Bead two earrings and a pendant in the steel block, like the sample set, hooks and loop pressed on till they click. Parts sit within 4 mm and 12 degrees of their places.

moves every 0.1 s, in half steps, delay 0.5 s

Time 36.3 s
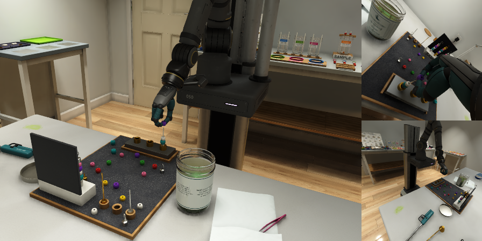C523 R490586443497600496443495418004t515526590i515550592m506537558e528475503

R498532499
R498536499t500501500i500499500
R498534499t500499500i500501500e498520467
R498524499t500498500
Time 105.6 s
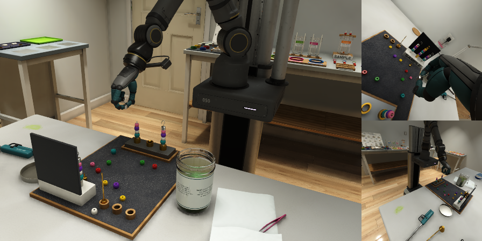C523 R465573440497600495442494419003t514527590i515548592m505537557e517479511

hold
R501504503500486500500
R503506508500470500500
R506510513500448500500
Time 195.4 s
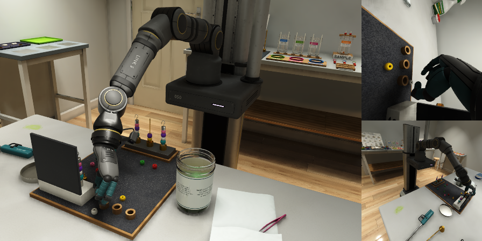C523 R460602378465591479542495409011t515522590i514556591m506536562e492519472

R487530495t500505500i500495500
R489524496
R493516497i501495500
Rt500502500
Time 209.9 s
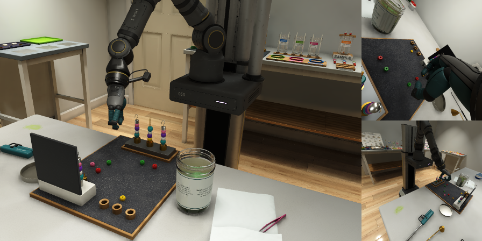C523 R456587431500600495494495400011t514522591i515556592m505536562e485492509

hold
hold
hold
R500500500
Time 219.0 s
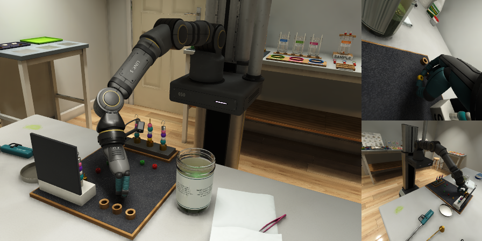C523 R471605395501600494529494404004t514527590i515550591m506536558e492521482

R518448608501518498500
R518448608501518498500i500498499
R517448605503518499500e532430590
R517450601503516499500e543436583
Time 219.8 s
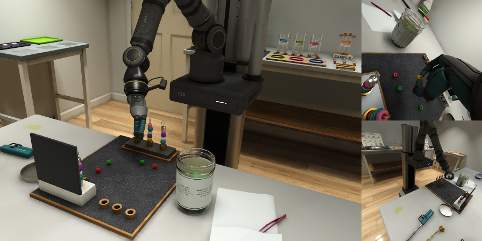C523 R477586432500600494508494401003t515527590i515550591m506536558e493485511

R501506509
R499502502
hold
hold
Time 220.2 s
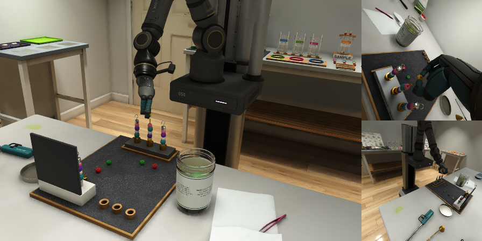C523 R480581446500600495500495400003t515527590i515550591m506536558e500477521

R498510499
R498518499
R498528499t500501500i500499500
R498528499t500499500i500501500
R500520500t500498500i500502500
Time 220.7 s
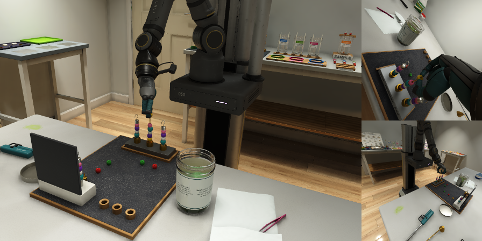C523 R480582447500600495500495400003t515527590i515550591m506536558e500477522

R500510500t500498500i500502500
Rt500497500i500503500
Ri500503500m500500501
Rm500500503
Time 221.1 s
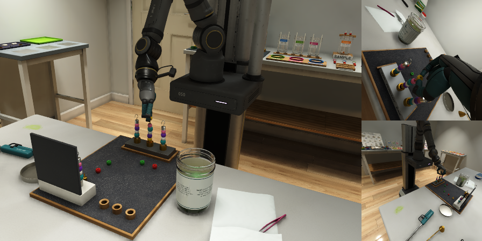C523 R480586447500600495500495400004t515527590i515550592m506536558e496480521

R498496499500502500500
R498478499500514500500m500500503
R497460497499526502500t500502500i500498500
R482462480497542501500i500498499
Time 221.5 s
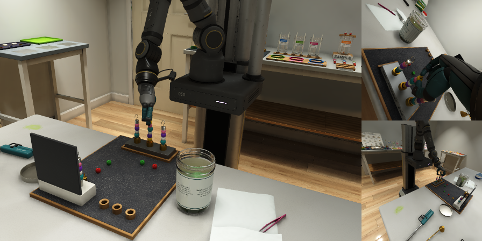C523 R480587447500600495500495400009t515524590i515554592m506536558e494480521

R465478463498554499500i500499500
R450498446498560499500i500499500
R444512440500560500500t500501500i500498500m500500498
R441520436499556502500t499500500i500499500m500500501
R431528430499560502500t500500501i500501500
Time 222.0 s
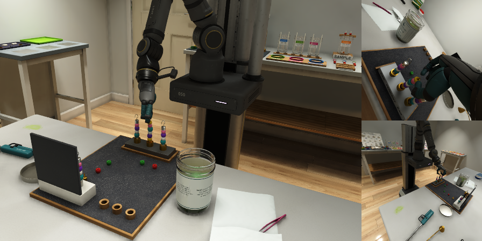C523 R480583447499600495490495401008t515524590i515554592m506536562e500477522

R421534422499568504500i500501500
R413538410498574506500
R412538406498578506500
R413536404498576506500t500501499
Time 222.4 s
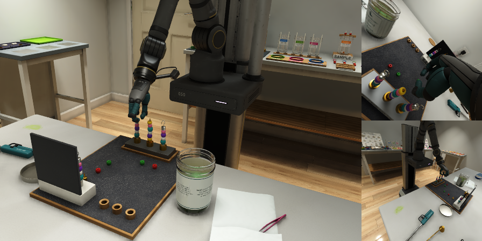C523 R472583438499600495457495410006t515526590i515552591m506536561e508480507

R418536408498574506500
R436538426500558506500
R459540450500540504500
R479532477499522504500
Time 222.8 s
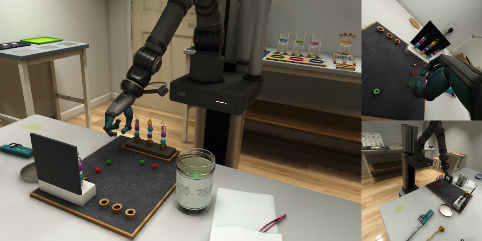C523 R458590424496600496424494435006t515525591i515553591m506536563e518494485

R488518491
hold
hold
hold
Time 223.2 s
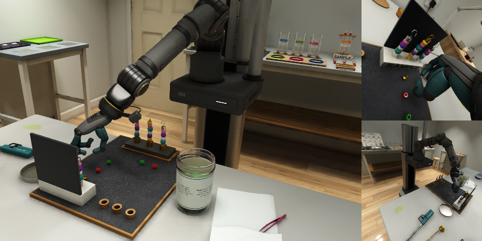C523 R445596409493600498405493471005t515526590i515553591m506536563e520519472

R499512502
R501524503
R500534504
R499534504t500502500i500498500
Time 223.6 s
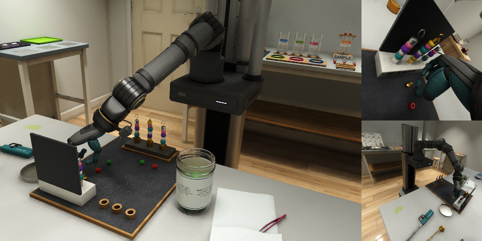C523 R443599407491600498403491477005t515526590i515553591m506536563e519523471

R499530502t500504500i500495500
R500526500
R500518500t500503500i501495500
Rt500502500i501495500
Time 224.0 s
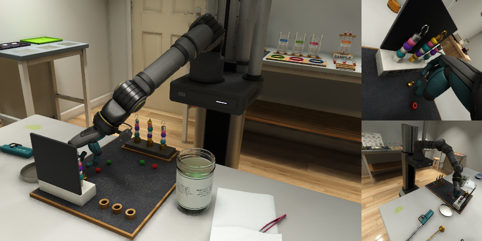C523 R443602407491600498403491477005t515526590i515553591m506536563e519525471

Rt500503500i501495500
Rt500503500i500496500
Rt500499500i500499500
Rt500501499i500499499m500500498
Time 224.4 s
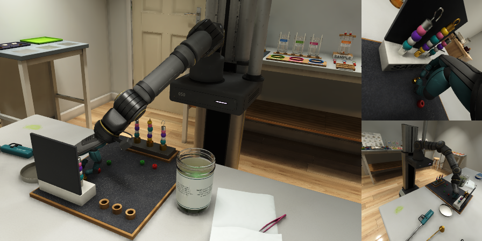C523 R443607407491600498403491477000t515530590i515548592m506536563e518529471

hold
R499496502500498500500t500503499i500497499m500500497
R506482507500492500500m500500497
R515464517500482500500
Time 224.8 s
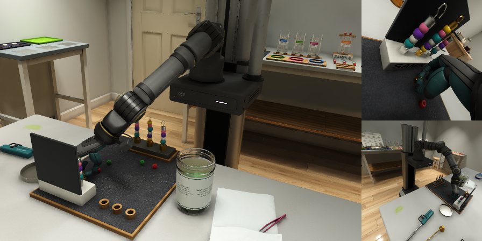C523 R443608408491600498403491477000t515531591i516544592m506536563e518529471

R534450539500470500500m500500498
R553442561500462500500
R570442579501456498500
R576440585501454498500
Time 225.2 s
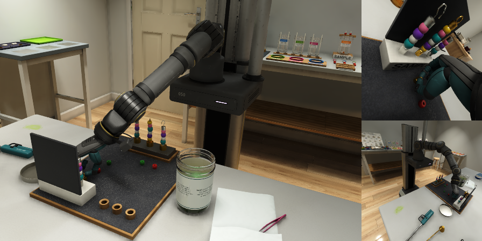C523 R443607408491600498403491476000t514531590i516544592m506536560e518528471

R576440585503452499500
R578438586503452499500
R578438586501452498500
R576438585501452498500
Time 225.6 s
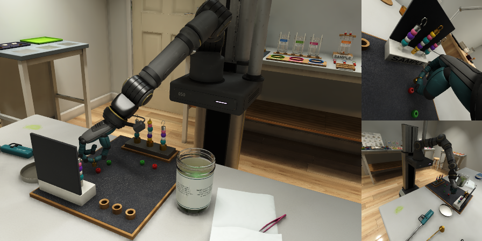C523 R451598417492600496411491456000t514531591i516544592m506536558e524508476

R573440582500452500500
R569446576502456501500
R552468559500466500500
R534492539501478498500
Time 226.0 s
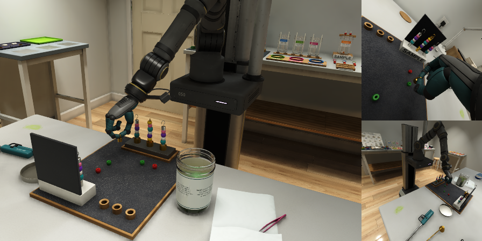C523 R465587432493600494427491432000t514531591i516544592m506536558e525486492

R516506519
hold
hold
hold
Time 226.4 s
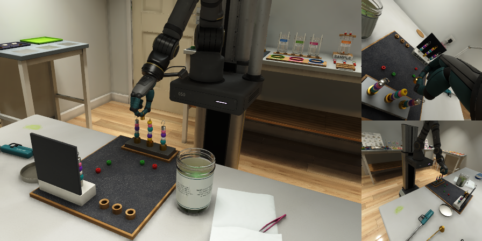C523 R478578445494600492448490415000t514531591i516544592m506536558e522474513

hold
R500504500
R500506500
R500508500
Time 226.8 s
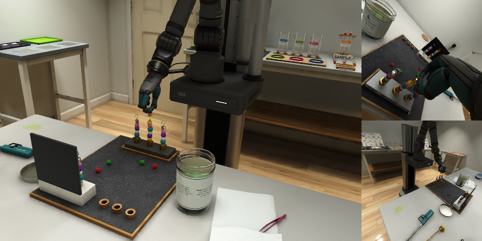C523 R480579447496600492451491413000t514531591i516544592m506536558e521474515

R498510499
R498510499
R498510499
R498508499
R500508500
hold
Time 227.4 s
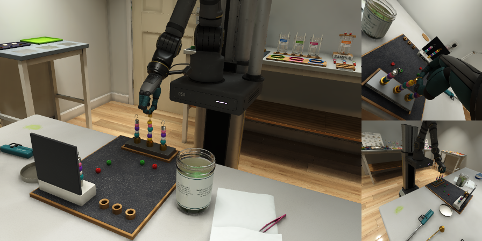C523 R480580447496600492451491413000t514531591i516544592m506536558e521474514

hold
hold
R499500502
R499494502
